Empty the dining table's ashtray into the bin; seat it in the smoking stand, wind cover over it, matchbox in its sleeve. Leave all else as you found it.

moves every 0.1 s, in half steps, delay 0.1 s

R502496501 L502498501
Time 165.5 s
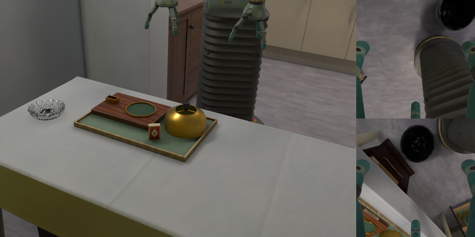C530 R486614638500600500600500497142t500418647i571541647m429541647e437574683 L575620625500600500400500503142t500582647i571459647m429459647e644561639

B503502499
B509508497
R504498500 B518515494
B527522491
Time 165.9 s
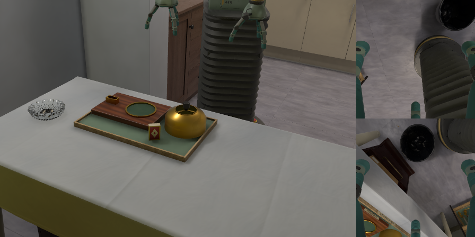C530 R487614637501600500600499496142t500418647i571541647m429541647e438574682 L575619624500600500400500504142t500582647i571459647m429459647e645561637

B536529488
L506500499 B542534485
B547537484
B550540483
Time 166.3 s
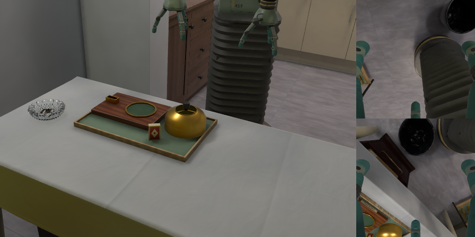C530 R497614622500600500600500492142t500418647i571541647m429541647e448574671 L584620605500600500400500508142t500582647i571459647m429459647e653561620

B551541483
B551540483
B549539484
B545536484
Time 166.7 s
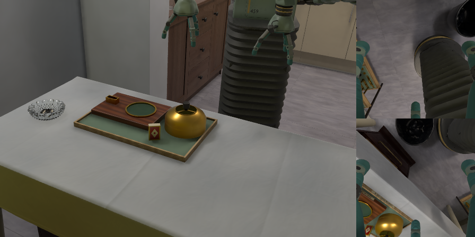C530 R507614603500600500599500487142t500418647i571541647m429541647e460574655 L594620582500600500401500513142t500582647i571459647m429459647e663561593

B539531486
B532526489
B524520492
B515512495
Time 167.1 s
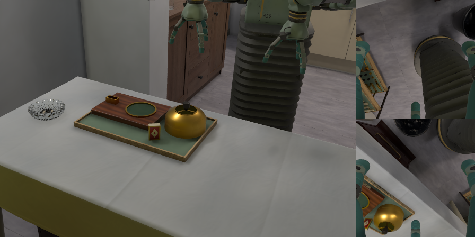C530 R515614589500600500599500483142t500418647i571541647m429541647e470574643 L601620565500600500401500517142t500582647i571459647m429459647e670561571

B506505498
B505501499
L497496505 B510501497
B519502494
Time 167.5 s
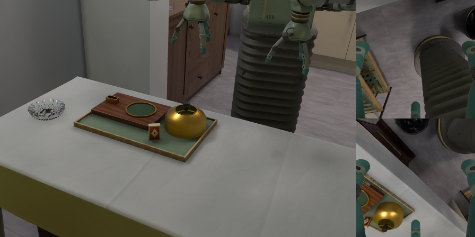C530 R516613587500600500598500483142t500418647i571541647m429541647e472574639 L601620562500600500402500517142t500582647i571459647m429459647e671561566

B528503492
B535504491
B541505490
B546505488
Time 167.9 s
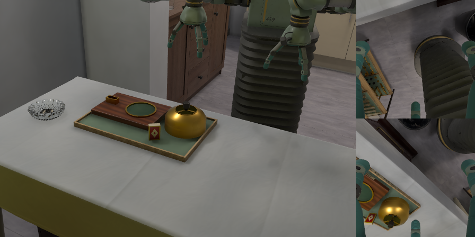C530 R512614575500600500598500480142t500418647i571541647m429541647e471574630 L597620548500600500402500520142t500582647i571459647m429459647e668561554

B550505486
B552506485
B553506485
B554506486
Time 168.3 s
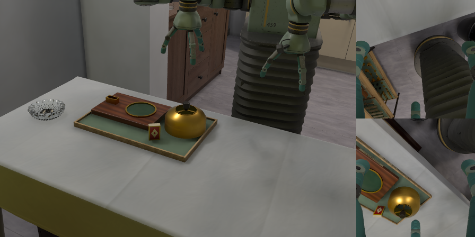C530 R506614558500600500597500476142t500418647i571541647m429541647e468574615 L590620528500600500403500524142t500582647i571459647m429459647e662561530

B553506486
B551505487
B547505487
B542505489
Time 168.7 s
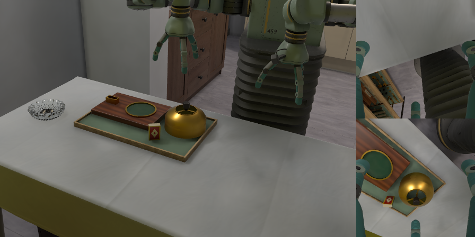C530 R500614540500600500596500472142t500418647i571541647m429541647e464574598 L583620506500600500404500528142t500582647i571459647m429459647e654561505

B536504490
B529503492
B522502494
B514502496
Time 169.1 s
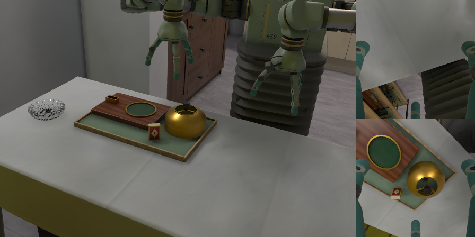C530 R496614529500600500595500470142t500418647i571541647m429541647e460574587 L577620493500600500405500530142t500582647i571459647m429459647e648561488

R502496504
hold
hold
hold
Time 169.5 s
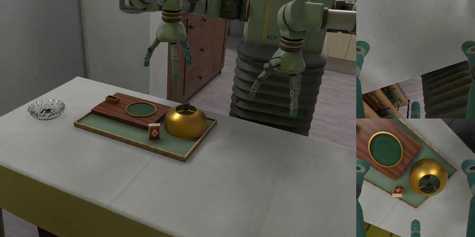C530 R495614527500600500595500469142t500418647i571541647m429541647e459574585 L576620490500600500405500531142t500582647i571459647m429459647e646561484

hold
hold
hold
hold
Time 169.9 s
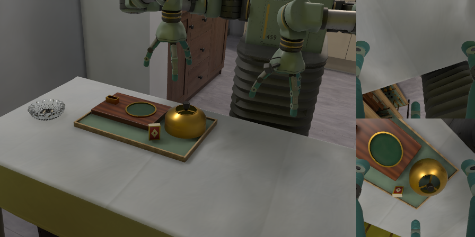C530 R494614527500600500595500469142t500418647i571541647m429541647e460574584 L576620490500600500405500531142t500582647i571459647m429459647e646561484

hold
R484500502498490503500
R464504501496478507500
R431510501492460512500
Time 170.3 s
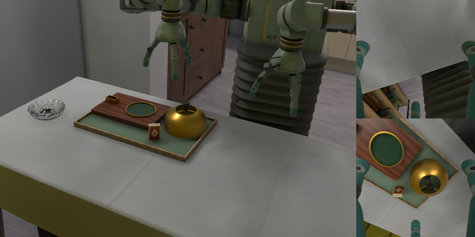C530 R493614527499600500596500472142t500418647i571541647m429541647e460574585 L576620490500600500405500531142t500582647i571459647m429459647e646561484

R405514501489444517500
R386516500489434521500
R379518500489430524500
R376518501492428528500
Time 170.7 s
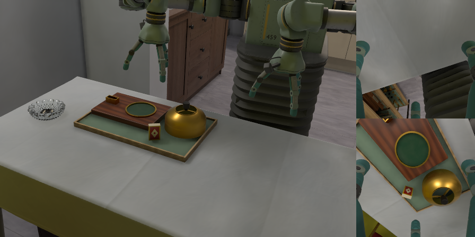C530 R477617526492599493600509502142t500418647i571541647m429541647e458574593 L576620490500600500405500531142t500582647i571459647m429459647e646561484

R376518501493428529500
R374518500494428532500
R373518502496428533500
R373520502499430535500
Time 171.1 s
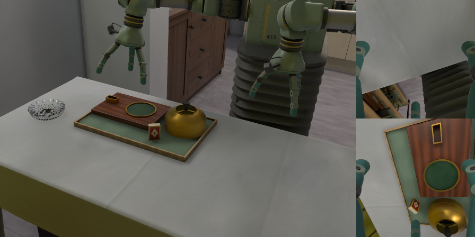C530 R455620526481597483588525542142t500418647i571541647m429541647e457576604 L576620490500600500405500531142t500582647i571459647m429459647e646561484

R373520502501430536500
R376520501504432538500
R376518501505432541500
R376518501506434542500
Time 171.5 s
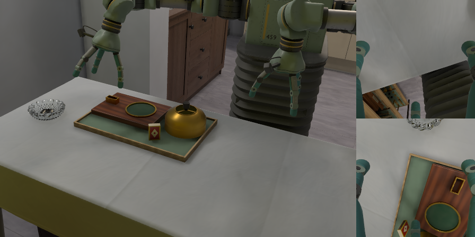C530 R433624526471592474558539572142t500418647i571541647m429541647e457578611 L576620490500600500405500531142t500582647i571459647m429459647e646561484

R374518500508436543500
R374518500510436544500
R374518500510438547500
R376518501512440548500
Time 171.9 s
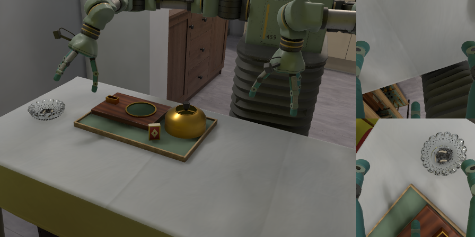C530 R411628525461585465516544588142t500418647i571541647m429541647e457580613 L576620490500600500405500531142t500582647i571459647m429459647e646561484

R383516501513444546500
R403514499513454539500
R428510501510466533500
R458504499506480520500
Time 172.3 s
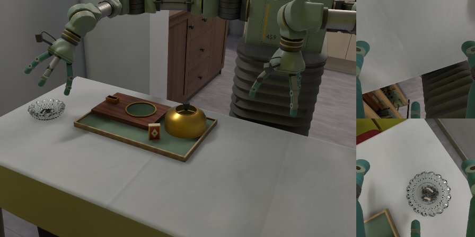C530 R392631525453577458479536591142t500418647i571541647m429541647e457582611 L576620490500600500405500531142t500582647i571459647m429459647e646561484

hold
hold
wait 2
R503496502
hold
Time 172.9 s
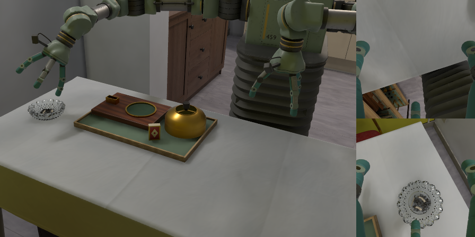C530 R388632525450575456471533590142t500418647i571541647m429541647e457583610 L576620490500600500405500531142t500582647i571459647m429459647e646561484

R505494503
R505492503
R506492502
hold
hold
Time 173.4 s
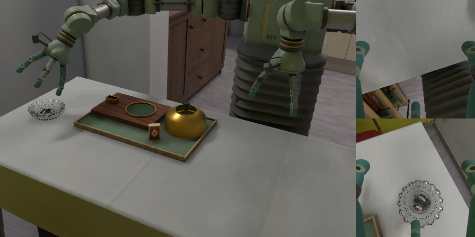C530 R388631525450575456471533590142t500418647i571541647m429541647e457583610 L576620490500600500405500531142t500582647i571459647m429459647e646561484

hold
R493508500
R481522500499502502500e499504476
R477540499
R479550499
